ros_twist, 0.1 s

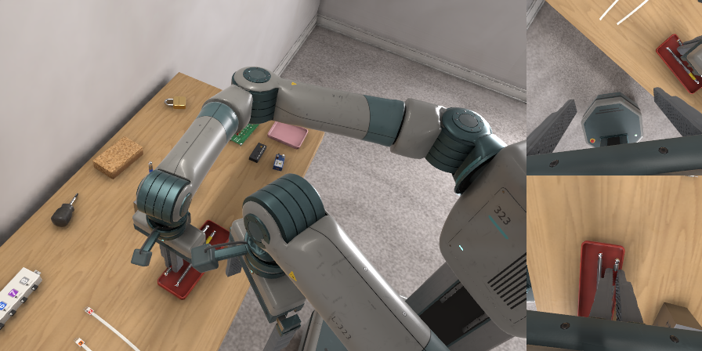R 653 -308 883, -7 -5 -100, 57 -82 0, 7. L 596 -102 1067, 0 0 -100, 0 -100 0, 128. Camera 780 91 1689, -39 -52 -76, -89 43 16

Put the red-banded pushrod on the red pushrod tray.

right_twist: {linear: {x: 0.000, y: 0.004, z: -0.004}, angular: {x: 0.00, y: 0.00, z: 0.00}}
right_gripper: {position: 0.000}
left_twist: {linear: {x: 0.000, y: 0.000, z: 0.000}, angular: {x: 0.00, y: 0.00, z: 0.00}}
left_gripper: {position: 0.128}
